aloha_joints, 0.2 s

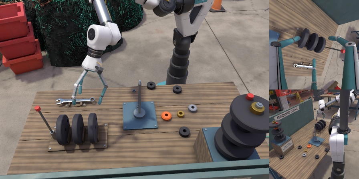R joints 42 125 -61 121 74 -51 131, 338 -756 272, 27 -43 -86, -44 -85 28, 119, tips 0 -66 200, 57 33 200, -57 33 200. Torso joints 330. Base. Camera 982 -777 971, -63 26 -73, 39 92 -1
[0.725, 2.190, -1.060, 2.107, 1.285, -0.883, 2.290, 0.68, 0.000, -0.066, 0.200, 0.057, 0.033, 0.200, -0.057, 0.033, 0.200, 0.330, 0.000, 0.000, 0.000]

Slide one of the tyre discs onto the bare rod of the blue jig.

[0.725, 2.182, -1.084, 2.110, 1.257, -0.867, 2.310, 0.57, 0.000, -0.055, 0.200, 0.047, 0.027, 0.200, -0.047, 0.027, 0.200, 0.330, 0.000, 0.000, 0.000]
